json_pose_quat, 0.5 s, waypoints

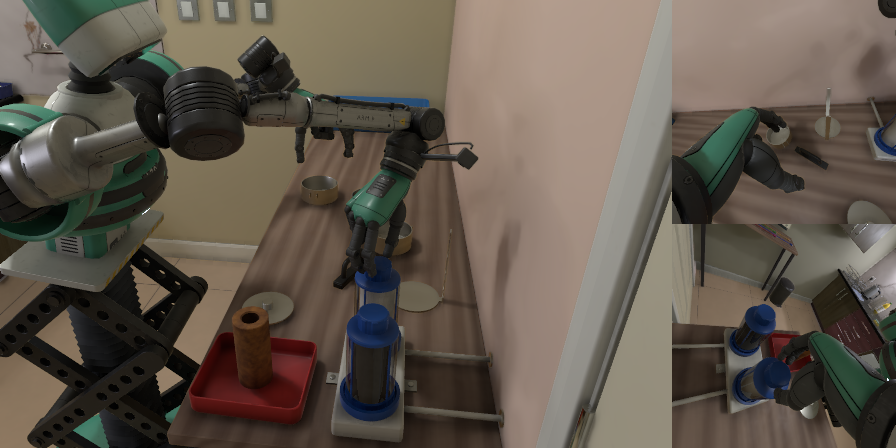R 558 -136 205, 2 -1 -100, -61 -79 -1, 43, tips 8 19 124, 24 75 126, 6 77 126, -10 43 56, -22 41 51. L 433 134 273, 15 -30 -94, -89 -45 0, 84, tips 15 3 124, 23 -96 126, 7 -96 126, -10 -40 66, -21 -39 59. Base. Camera 571 -840 656, -10 87 -48, 99 12 0
{"right": {"position": [0.558, -0.136, 0.205], "rotation": [0.000, -0.946, 0.324, -0.010], "gripper": 0.043, "thumb": [0.008, 0.019, 0.124], "index": [0.024, 0.075, 0.126], "middle": [0.006, 0.077, 0.126], "ring": [-0.010, 0.043, 0.056], "little": [-0.022, 0.041, 0.051]}, "left": {"position": [0.433, 0.134, 0.273], "rotation": [0.092, 0.839, -0.517, 0.145], "gripper": 0.084, "thumb": [0.015, 0.003, 0.124], "index": [0.023, -0.096, 0.126], "middle": [0.007, -0.096, 0.126], "ring": [-0.010, -0.040, 0.066], "little": [-0.021, -0.039, 0.059]}, "base": [0.000, 0.000, 0.000]}

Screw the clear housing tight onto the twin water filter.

{"right": {"position": [0.527, -0.151, 0.265], "rotation": [0.021, -0.964, 0.256, -0.072], "gripper": 0.081, "thumb": [0.015, -0.001, 0.124], "index": [0.024, 0.094, 0.125], "middle": [0.006, 0.095, 0.125], "ring": [-0.010, 0.039, 0.064], "little": [-0.021, 0.039, 0.059]}, "left": {"position": [0.433, 0.134, 0.272], "gripper": 0.085, "index": [0.023, -0.097, 0.126], "middle": [0.007, -0.097, 0.126], "little": [-0.021, -0.039, 0.060]}, "base": [0.000, 0.001, 0.000]}
